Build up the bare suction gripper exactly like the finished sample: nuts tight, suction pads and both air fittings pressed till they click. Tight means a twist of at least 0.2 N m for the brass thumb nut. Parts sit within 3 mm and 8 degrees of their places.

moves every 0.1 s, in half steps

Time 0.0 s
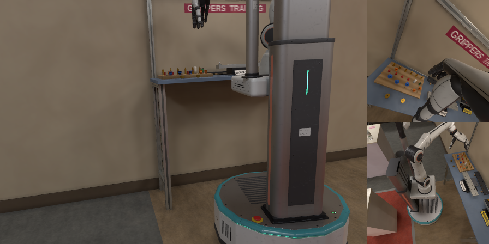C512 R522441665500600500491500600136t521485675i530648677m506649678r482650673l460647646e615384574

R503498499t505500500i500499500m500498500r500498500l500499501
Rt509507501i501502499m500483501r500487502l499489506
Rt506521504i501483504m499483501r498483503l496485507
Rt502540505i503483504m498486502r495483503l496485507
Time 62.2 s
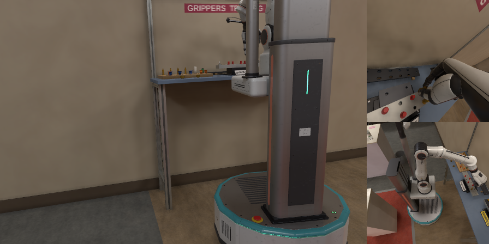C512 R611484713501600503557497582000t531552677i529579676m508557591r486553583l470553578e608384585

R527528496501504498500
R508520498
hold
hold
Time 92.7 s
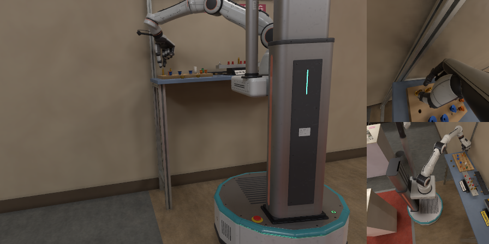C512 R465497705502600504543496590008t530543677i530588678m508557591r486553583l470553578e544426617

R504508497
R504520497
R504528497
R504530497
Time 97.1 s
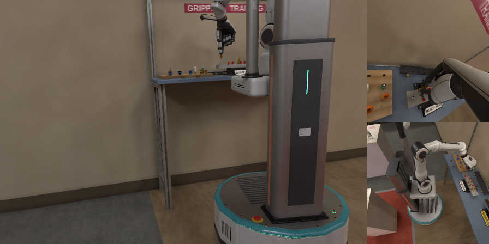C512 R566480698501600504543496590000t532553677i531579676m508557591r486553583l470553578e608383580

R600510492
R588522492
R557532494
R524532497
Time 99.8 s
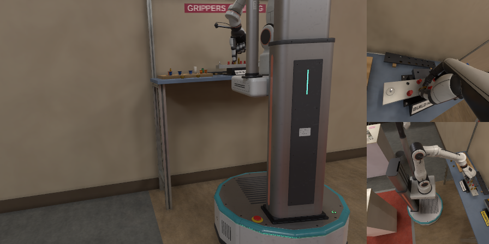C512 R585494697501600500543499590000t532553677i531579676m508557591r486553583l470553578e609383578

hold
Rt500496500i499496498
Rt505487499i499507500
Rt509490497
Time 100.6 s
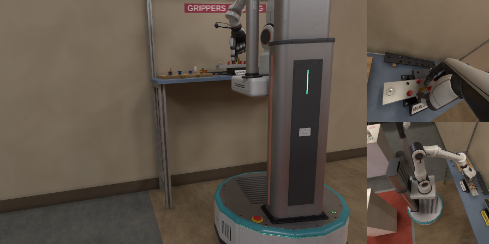C512 R585494697501600501543499590013t535540677i530591676m508557591r486553583l470553578e609383578

Rt495504501i500496501
Rt497503500i500498501
hold
Rt499501500
hold
R500496500
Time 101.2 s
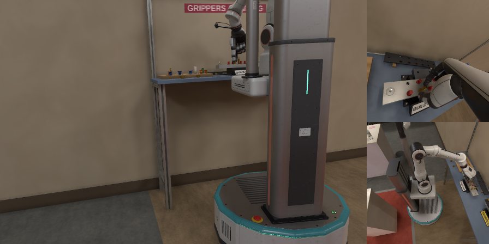C512 R585494697501600501543499590008t531543677i530588678m508557591r486553583l470553578e609383578

R500480500
R498462499500498500500
R482444500499494502500
R460438506500488500500
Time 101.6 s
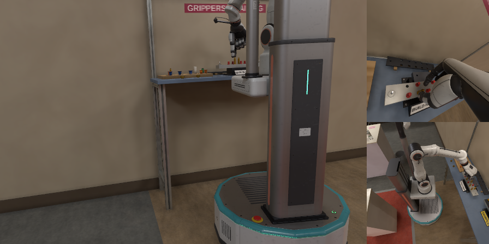C512 R582485697500600501540499592008t531543677i530588678m508557591r486553583l470553578e610383575

R431456511500480500500
R407484514500474500500
R395502514500470500500
R395508514501470503500
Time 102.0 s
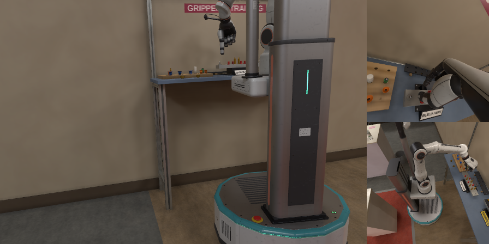C512 R562481700501600501522499598008t531543677i530588678m508557591r486553583l470553578e608383579

R395508514501470503500
R395508514501468503500
R395508514503468504500
R395510514503470504500
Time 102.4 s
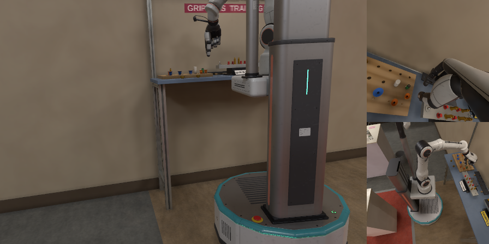C512 R539483703501600502499498600008t531543677i530588678m508557591r486553583l470553578e602384588

R393510513503470504500
R395508514502470505500
R397506515502470505500
R397508515503470504500
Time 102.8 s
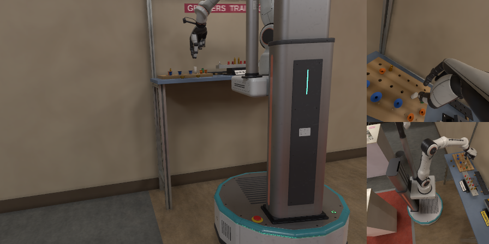C512 R516485706500600502477498597008t531543677i530588678m508557591r486553583l470553578e593387597

R395508514503470504500
R397508515503470504500
R397508515503470504500
R399512514502470505500
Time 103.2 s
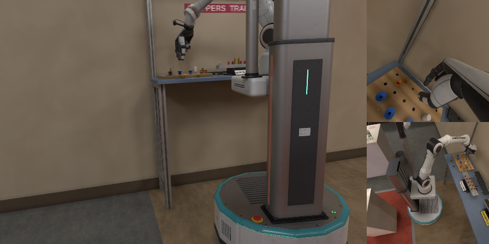C512 R493488709500600503456497590008t531543677i530588678m508557591r486553583l470553578e583392606

R402524514502472505500
R419534511503476504500
R450540505503486504500
R478536502502494505500
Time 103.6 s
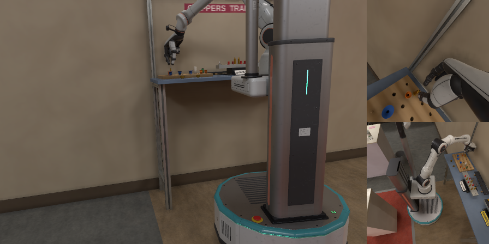C512 R478495710499600503444497583008t531544677i530588678m508557591r486553583l470553578e573399614

R497522501
hold
hold
hold
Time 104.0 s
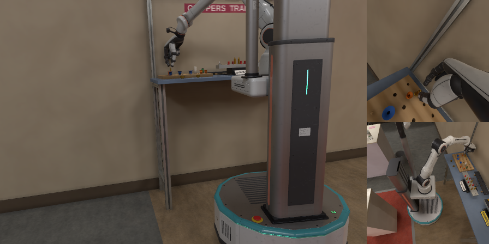C512 R478497711497600503443496582008t531544677i530588678m508557591r486553583l470553578e572400615

R504510497
R502520496
R502530496
R502530496
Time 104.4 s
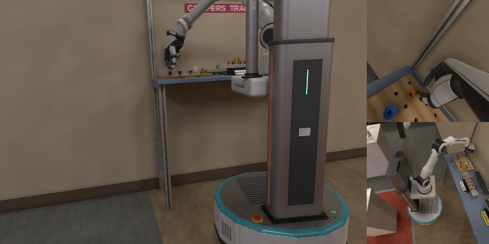C512 R478502710497600503443496582008t531544677i530588678m508557591r486553583l470553578e572401615

R504530497
R503522499
R503510499
hold
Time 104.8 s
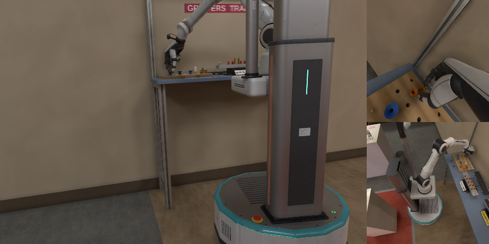C512 R478506710497600503443496582008t531544677i530588678m508557591r486553583l470553578e570402617

hold
R501498498
hold
Rt500511500i500488497
hold
Ri500488497
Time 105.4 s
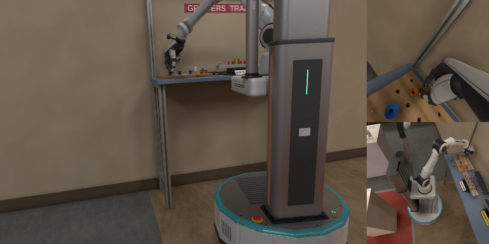C512 R478506710497600503443496582000t531550678i530580676m508557591r486553583l470553578e570402617

Rt499506500i499489497
Rt499509499i499489497
Rt499515497i499488496
Rt499519494i499486494
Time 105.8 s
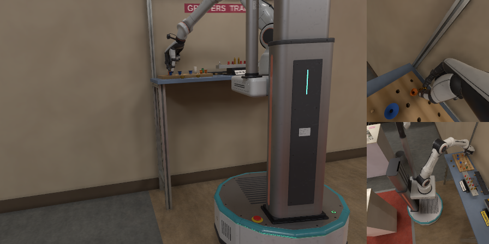C512 R478506710497600503443496582000t530551679i530578677m508557591r486553583l470553578e570402617

Rt500518494i499485493
Rt502516495
hold
hold
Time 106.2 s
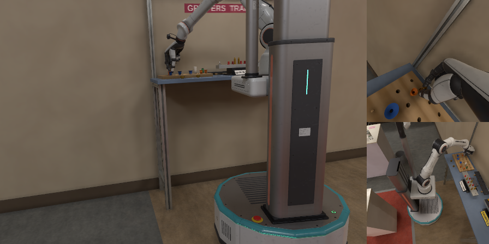C512 R478506710497600503443496582000t529551678i530578676m508557591r486553583l470553578e570402617

R503482499
R505462498
R524440497502494501500
R548432496502486501500
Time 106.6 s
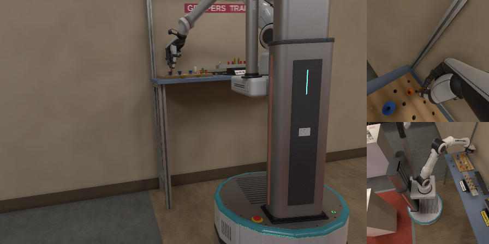C512 R481498710497600504441495581000t530551678i530578676m508557591r486553583l470553578e573399615

R571444495500482500500
R588460492498478499500
R595474492498474499500
R595478492498474499500
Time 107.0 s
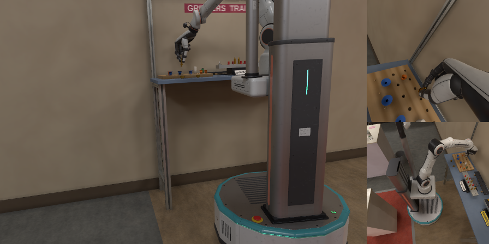C512 R499490709497600504428495569000t530551678i530578676m508557591r486553583l470553578e585392609

R598482491498474499500
R604482492498472499500
R604482492497472501500
R604482492497472501500
